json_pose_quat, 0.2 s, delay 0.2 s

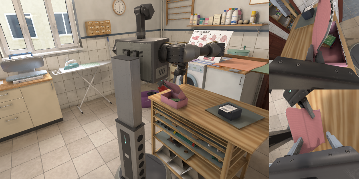R 443 -75 1087, 4 25 -97, 98 -18 0, 80. L 458 14 989, 14 -85 -50, -75 24 -62, 7. Base. Camera -793 -772 1609, 64 66 -40, 70 -71 -6
{"right": {"position": [0.443, -0.075, 1.087], "rotation": [0.083, -0.761, -0.636, -0.097], "gripper": 0.080}, "left": {"position": [0.458, 0.014, 0.989], "rotation": [0.150, 0.389, -0.774, 0.476], "gripper": 0.007}, "base": [0.000, 0.000, 0.000]}

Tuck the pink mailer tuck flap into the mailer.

{"right": {"position": [0.412, -0.036, 1.056], "rotation": [0.082, -0.761, -0.636, -0.099]}, "left": {"position": [0.450, 0.015, 0.983], "rotation": [0.118, 0.366, -0.778, 0.497], "gripper": 0.000}}
